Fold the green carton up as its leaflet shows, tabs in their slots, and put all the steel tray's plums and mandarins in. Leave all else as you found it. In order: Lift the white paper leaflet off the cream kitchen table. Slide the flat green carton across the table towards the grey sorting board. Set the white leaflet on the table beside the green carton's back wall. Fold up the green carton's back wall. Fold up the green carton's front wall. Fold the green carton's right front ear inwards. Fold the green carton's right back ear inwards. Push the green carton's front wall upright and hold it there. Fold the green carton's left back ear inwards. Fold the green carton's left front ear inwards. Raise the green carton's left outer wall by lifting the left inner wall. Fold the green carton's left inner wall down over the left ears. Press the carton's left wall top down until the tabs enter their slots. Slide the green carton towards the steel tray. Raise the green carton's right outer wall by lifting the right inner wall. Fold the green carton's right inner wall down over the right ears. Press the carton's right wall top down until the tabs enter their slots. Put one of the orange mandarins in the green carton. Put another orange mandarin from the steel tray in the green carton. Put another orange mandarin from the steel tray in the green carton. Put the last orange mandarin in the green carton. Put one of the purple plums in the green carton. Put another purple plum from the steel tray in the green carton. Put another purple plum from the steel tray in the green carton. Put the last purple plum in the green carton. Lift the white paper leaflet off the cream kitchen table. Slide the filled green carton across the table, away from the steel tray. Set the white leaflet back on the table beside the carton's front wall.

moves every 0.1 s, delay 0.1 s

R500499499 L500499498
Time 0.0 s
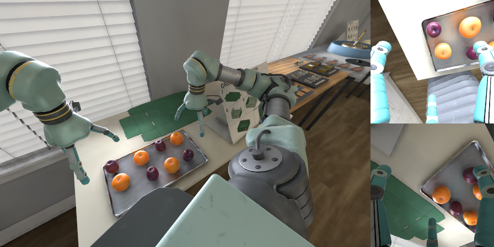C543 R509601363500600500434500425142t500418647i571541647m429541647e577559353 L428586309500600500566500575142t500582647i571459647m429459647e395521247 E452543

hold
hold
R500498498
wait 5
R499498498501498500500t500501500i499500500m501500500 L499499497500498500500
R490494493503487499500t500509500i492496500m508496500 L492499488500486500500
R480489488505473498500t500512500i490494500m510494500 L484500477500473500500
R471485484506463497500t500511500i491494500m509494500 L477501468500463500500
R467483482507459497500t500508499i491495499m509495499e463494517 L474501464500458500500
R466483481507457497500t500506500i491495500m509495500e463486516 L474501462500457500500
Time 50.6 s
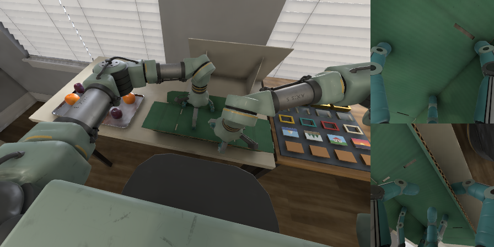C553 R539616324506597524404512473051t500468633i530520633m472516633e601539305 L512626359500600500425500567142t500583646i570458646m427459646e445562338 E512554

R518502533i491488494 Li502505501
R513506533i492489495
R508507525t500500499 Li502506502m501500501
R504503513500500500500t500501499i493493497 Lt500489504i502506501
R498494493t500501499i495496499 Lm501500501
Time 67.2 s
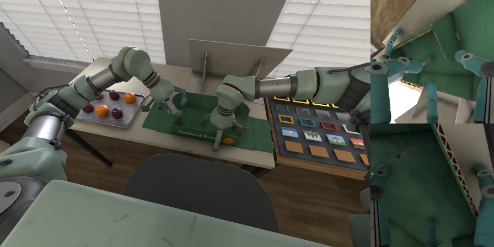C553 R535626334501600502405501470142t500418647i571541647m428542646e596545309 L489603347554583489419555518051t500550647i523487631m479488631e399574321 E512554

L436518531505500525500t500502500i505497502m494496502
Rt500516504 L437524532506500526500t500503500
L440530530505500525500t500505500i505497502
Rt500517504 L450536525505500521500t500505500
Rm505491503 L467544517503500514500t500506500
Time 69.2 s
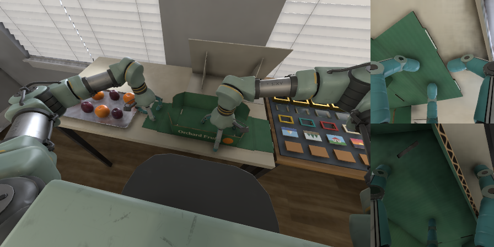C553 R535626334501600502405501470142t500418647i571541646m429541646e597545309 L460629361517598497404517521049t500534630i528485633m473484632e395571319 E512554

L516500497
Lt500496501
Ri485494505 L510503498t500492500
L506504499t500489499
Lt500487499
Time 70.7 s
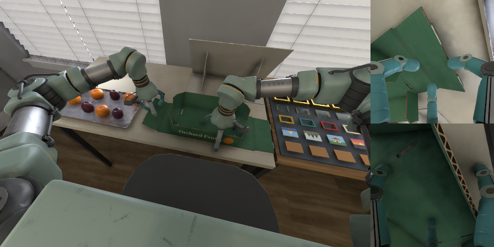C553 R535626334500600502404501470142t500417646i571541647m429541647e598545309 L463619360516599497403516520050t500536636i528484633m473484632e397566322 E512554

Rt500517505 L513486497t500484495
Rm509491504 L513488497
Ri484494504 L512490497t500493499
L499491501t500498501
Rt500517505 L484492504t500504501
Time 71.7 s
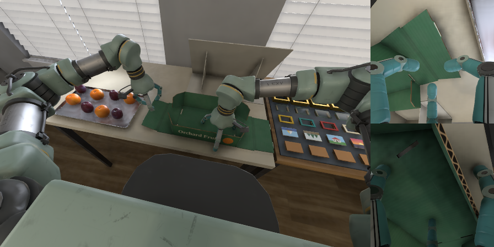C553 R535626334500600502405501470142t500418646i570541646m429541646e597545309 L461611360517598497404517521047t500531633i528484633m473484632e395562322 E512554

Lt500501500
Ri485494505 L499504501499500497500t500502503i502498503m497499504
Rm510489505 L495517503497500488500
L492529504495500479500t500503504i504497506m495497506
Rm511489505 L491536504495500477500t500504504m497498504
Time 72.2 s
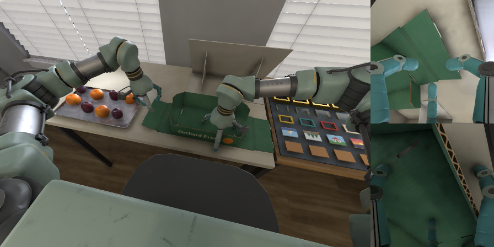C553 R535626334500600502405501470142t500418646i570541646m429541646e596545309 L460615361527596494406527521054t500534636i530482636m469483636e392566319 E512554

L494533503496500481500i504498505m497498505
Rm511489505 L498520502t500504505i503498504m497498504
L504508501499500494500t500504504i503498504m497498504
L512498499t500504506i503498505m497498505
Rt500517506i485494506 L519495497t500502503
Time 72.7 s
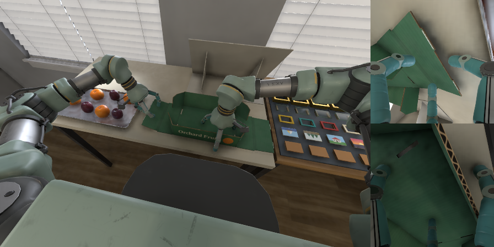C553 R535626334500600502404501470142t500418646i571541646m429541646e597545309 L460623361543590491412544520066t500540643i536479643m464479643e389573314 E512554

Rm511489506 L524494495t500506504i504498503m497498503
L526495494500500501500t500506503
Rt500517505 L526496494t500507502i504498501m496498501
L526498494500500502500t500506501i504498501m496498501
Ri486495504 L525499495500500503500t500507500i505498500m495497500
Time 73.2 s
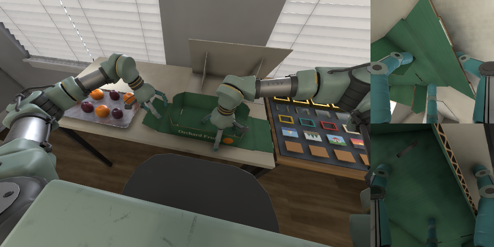C553 R535626334500600502404501470142t500418647i570540647m429541647e597545309 L469621359542590491412543520080t500549647i541476647m459476647e394574318 E512554

Rt500516504m511489504 L524499495500500503500t500507500i505497500m495497500
L523499496501500503500t500506500i504497500m495497500
L522499496501500503500t500506499i505497500m494497500
L521499496501500503500m496498500
L520497496t500505500i506495500m495497500
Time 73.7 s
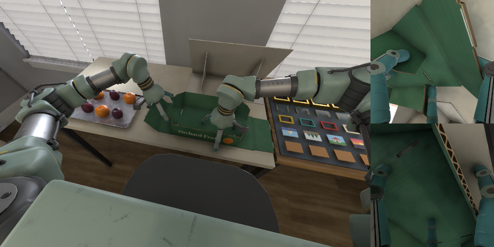C553 R535626334500600502404501470142t500418647i571540647m429541647e597545309 L478620357538592492410539520096t500560646i547475647m452473647e400574322 E512554

L519492496t500503500i506494500
Ri486496504 L518487496500500501500t500503501i507493500m495497500
Rt500516505m511490504 L518482496i506493500m496497500
L519478496t500500501i507492499m494496500
L521475495i506493499
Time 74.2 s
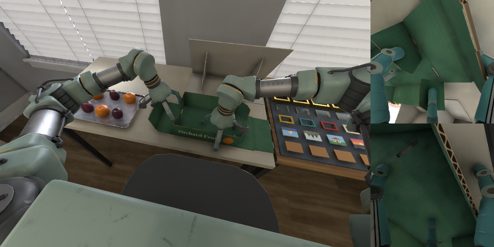C553 R535626334500600502404501470142t500418647i571540647m429541647e597545309 L484615356536593493409537520114t500570646i555469647m447470647e404571325 E512554

L524473494t500494501m495497499
L529472494t500491501m497497499
L533474493t500487502i502500500
Rt500515504 L536478492t500482503i492507502m508504501
L529484493499501496500i491507502m509506502
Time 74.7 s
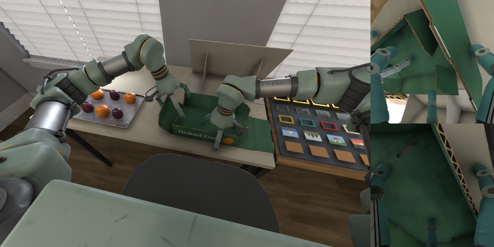C553 R535626334500600502404501470142t500417647i571540647m429541646e597545309 L494604354535593493409536520122t500573645i558465647m443467646e412566331 E512554

Ri486497504 L505488499497501489500i491506501m508505501
L478491505495500483500m504503500
L457490511494500479500m502501500
Rm512489505 L446485514495500479500t500496500i498502500m503501500
L441482515495500479500t500494500i497502500m504502500
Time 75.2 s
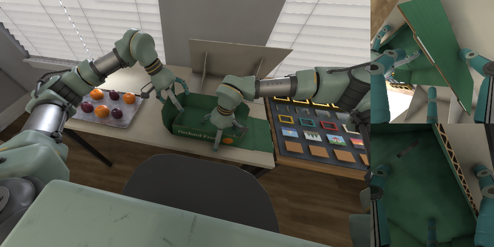C553 R535626334500600502405501470142t500418646i571541647m429541646e596545309 L489599355549586489416550519099t500559647i550471648m452472647e406568327 E512554

L438484515495500479500t500493499i495503499m505503499
Rt500515505 L436491515495500478500t500492499i493504499m507504499
L441498515495500479500t500492499i492505499m508505499
L459501511497500485500t500501500i501499500m497499500
L479501506m495497500
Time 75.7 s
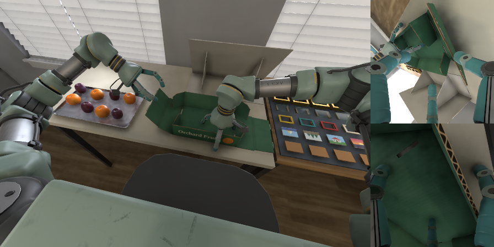C553 R535626334500600502405501470142t500418647i571541647m429541646e597545309 L465594360572568484434574515079t500548646i542476647m460477646e388571313 E512554

hold
Ri487496504
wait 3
Rt500514504 L501501501
L501501502
hold
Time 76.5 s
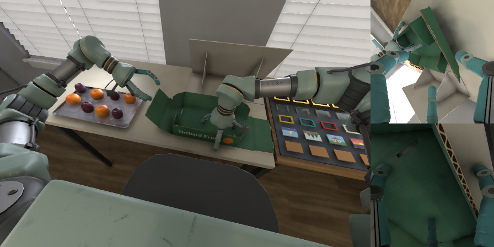C553 R535626334500600502404501470142t500418647i571541646m429541646e597545309 L462595361575564484437576514090t500553647i546473647m454473647e385571311 E512554

Ri487497505m513489506
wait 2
L500502504t500499500i500501500m501501500
Ri487497504 L495511520t500496500i496503500m505503500
Rm512489505 L489522537499499499500t500486499i483510498m517510498
L485533546499499497500t500495500i494503500m506503500
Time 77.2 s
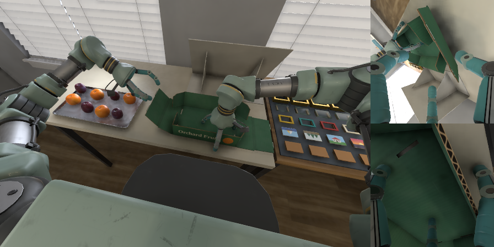C553 R535626334500600502404501470142t500418647i571541647m429541647e597545309 L461596364575564484437577514085t500550647i544475647m457475647e388572313 E512554

Rm512490504 L488541542498499496500t500502500i502499500m497498500
L501543526498500496500
L517540511497500496500
Ri487498503 L533528502492500497500
L544515499487500497500i501499500
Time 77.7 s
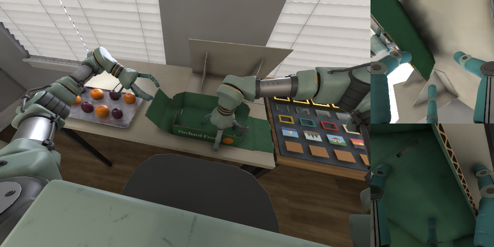C553 R535626334500600502404501470142t500418646i571540647m429541647e597545309 L460612376578559482442580512083t500550646i543476647m457475646e398578319 E512554

L550504500483501497500
L552499500480501496500
L551498502478500496500
L548498504476498496500
Ri487498504 L544498506475495496500
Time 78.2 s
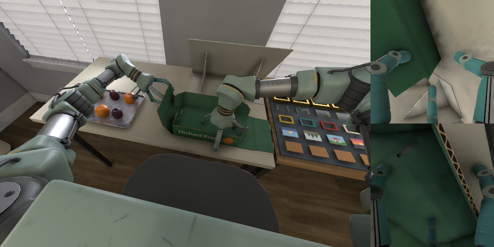C553 R535626334500600502404501470142t500418647i571541646m429541647e597545309 L479613376581548468447584491084t500550646i544476647m457475646e416579328 E512554

L540498507476492498500i500498500
L537500504480490505500
L533502499486489511500i499498500
Ri487498505 L523502489493492513500
L512502480498496512500
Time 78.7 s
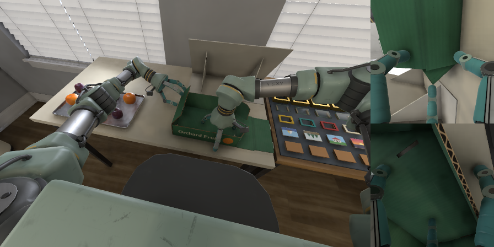C553 R535626334500600502404501470142t500418647i571541646m429541646e597545309 L494613377584541464446576462085t500550646i545475646m457475646e425581331 E512554

L504502474501499510500i498499500
L500502472502501509500i498501500m501501500
L499502478i499503500
Ri487498504
Li499505500m503502500
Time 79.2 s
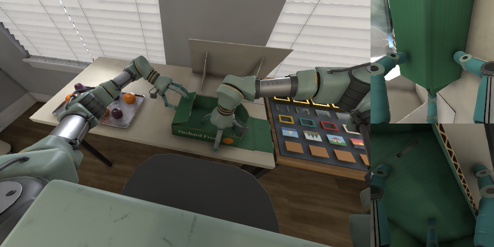C553 R535626334500600502404501470142t500418647i571541647m429541646e597545309 L496613368579551466439569462087t500550646i543471646m455474646e416584326 E512554

L501502498
Li499506501m504503501
Ri487498503 Li499507501
L502502499503503503500
L505503498508508508500i499507500m505503500
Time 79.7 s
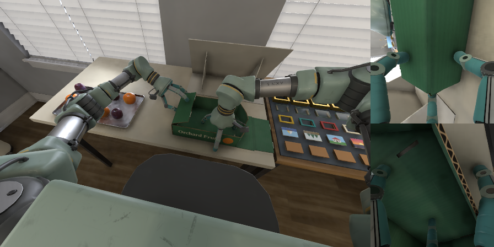C553 R535626334500600502405501470142t500418647i571541647m429541646e597545309 L496613367579551466438569462086t500550646i543473647m455474647e416584326 E512554

L508503498512511512500t500497500i496505500
Rt500513504 L510503498515513515500t500493499i492506499m508504499
L511503498516512517500i493504499
L510502499517510519500t500496500
L509503501517508520500e514481511
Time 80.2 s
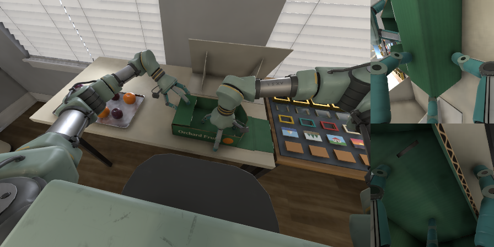C553 R535626334500600502404501470142t500418647i571541646m429541647e597545309 L498614367564569466423562481076t500545646i539477646m458477646e420576331 E512554

Ri487498504 L508503501517507521500i498502500m505501500
L508504501517506521500m504500500
L507505501517506521500i498503500m503500500
L506506502517505520500m502500500
L505508502517504519500t500492497i493506499m507504499
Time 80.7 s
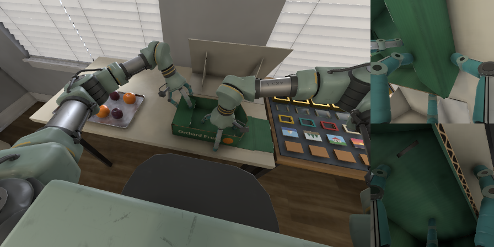C553 R535626334500600502404501470142t500418647i571541646m429541646e596545309 L500616368539590480408539500073t500544646i538478646m460478646e425568335 E512554

L503510503516503517500
Ri487497504m513489505 L502511503515502514500i493505499m507504499
Ri487497505 L501511504513501510500t500494498i494504499m508505500
L500512504510499507500t500494498i494504498m508505499
L499511505509498504500t500494498i494504498m508505499
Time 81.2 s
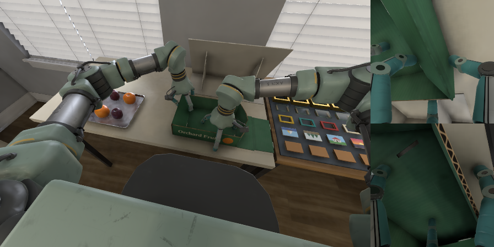C553 R535626334500600502404501470142t500418647i571541647m429541647e596545309 L500619369519598499402519509060t500538644i532482645m466481646e428565336 E512554

L499511505508497503500t500494498i494505498m507504498
Ri488497504 L498510505507497503500t500494498i495505498m506504498
L497509505506498503500t500494498i495505498m505504498
L497508505505498503500t500494497i495505497m506504497
L497507505504498502500t500494497i494505497
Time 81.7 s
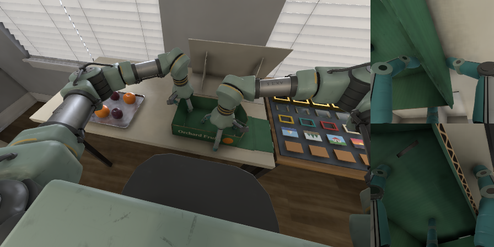C553 R535626334500600502405501470142t500418647i570541647m429541647e596545309 L500623371514599509401513507048t500533641i527485643m472485644e428566336 E512554

L497507506503498502500i493506497m506504497
L496506507502497502500t500495498i493506497m506504497
L496506507500497503500t500495498i492507496m506504497
L496505507499497503500t500495498i491507495
L496504507499497503500i491508495m505503497
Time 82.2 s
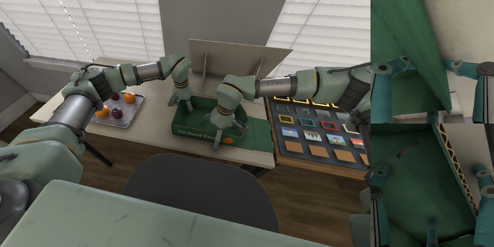C553 R534626334500600502405501470142t500418647i570541647m429541646e596545309 L499624372511599513401510505039t500528639i525486641m477488641e429566336 E512554

L496503507498497502500t500496498i491509495
Rm513490506 L496502508t500494497i489510490m506504493
L496501509497498500500t500491492i487511483m508505487
Ri489497503 L497500508t500491488i487511483
Rt500512504 Lt500486488i485513484m509505487
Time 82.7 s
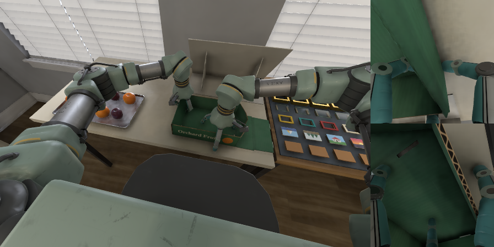C553 R534626334500600502405501470142t500418647i571541647m429541647e596545309 L498626374507599510400507501030t500524635i521487634m482491634e431566337 E512554

Lt500487491m509505491
Rm514490505 Li485513488
Ri487496504 Li485513487m508507493
Lt500488493i484513486m509508493
Rm514490504 Lt500487493
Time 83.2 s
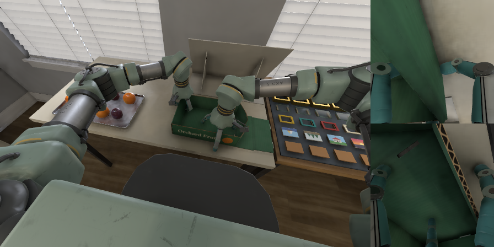C553 R534626334500600503405501470142t500418647i572541646m428540647e596545309 L498627374507599509400507500027t500522631i520489632m483489630e432566336 E512554

Ri486496505m515491504 Li484513485
hold
hold
R502500498
R502481498i485496505
R502462498m516491506
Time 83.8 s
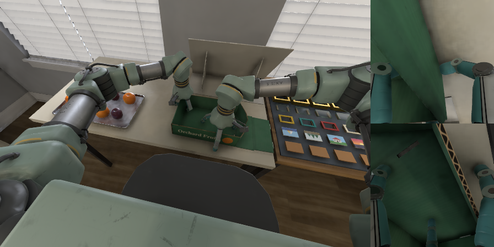C553 R535626333501600502405501470142t500420647i568541647m429540646e596544308 L498627374507599510400507501026t500521631i519489632m483489630e431566336 E512554

R500447497t500504500i499499500m508496502 Li484513484m508509494
R494439495499502500500t500500499i498496500m504499500
R488442493500505499500i499496500 Lt500488492i487511488m507507495
R476457490500512498500t500496498i506501497m493505497
R465473486500519497500t500501499i502500499m498501499
